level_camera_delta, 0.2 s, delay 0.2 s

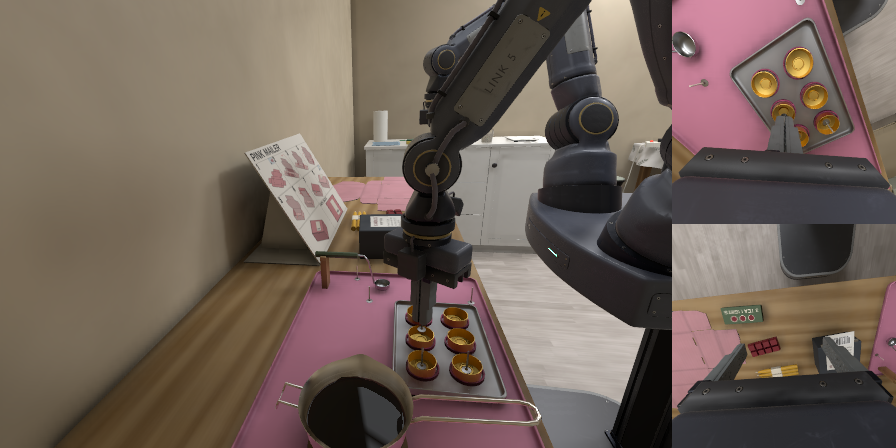R 259 145 905, 0 100 0, -20 0 -98, 110. L 114 301 419, 0 100 0, 70 0 -71, 1. Base. Camera 361, -2 35 94, 100 5 0

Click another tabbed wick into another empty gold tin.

R500500500500500500500 L500516500500500500499 B500500500
